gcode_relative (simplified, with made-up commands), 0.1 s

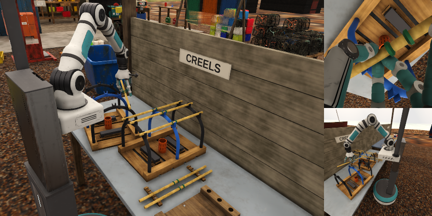R 542 283 318, -1 -4 -100, -88 48 -1, 10, tips 0 -13 147, 95 -31 143, 7 10 146, -8 11 145, -89 -29 145. Base. Camera -328 -1001 967, 62 64 -45, 73 -68 3

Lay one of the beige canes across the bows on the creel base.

G91 G1 X2.8 Y23.1 Z-2.4 A-0.1 B0.3 C2.7 S0.0
